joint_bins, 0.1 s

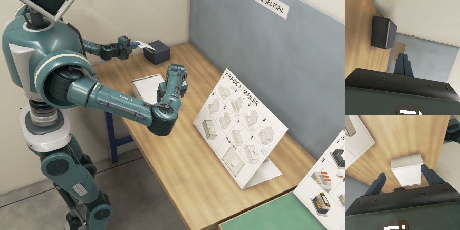R joints 67 38 -81 98 81 -63 -30, 479 -76 167, 9 42 -90, -99 8 -6, 96. L joints 8 57 -39 104 -38 -54 10, 522 417 162, 91 37 -20, 20 4 98, 0. Torso joints 479. Base. Camera -72 -1196 1136, 34 68 -65, 90 -44 1

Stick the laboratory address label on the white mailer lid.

127 138 132 125 136 126 114 223 125 118 124 133 106 120 131 0 128 128 128 128
